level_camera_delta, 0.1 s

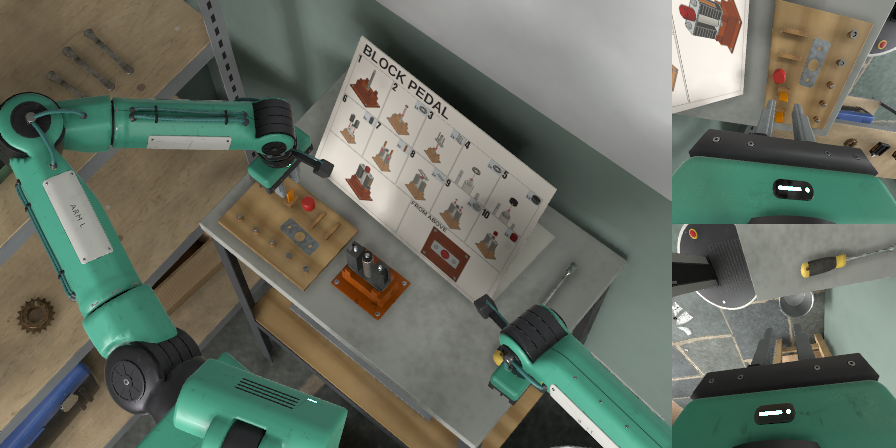R 163 1653 454, -1 100 0, 65 1 76, 29. L -207 1766 850, 1 100 0, -65 0 -76, 26. Base. Camera 1857, -6 91 40, 100 7 0

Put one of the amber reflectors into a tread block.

R500500500 L500505500 B500500500
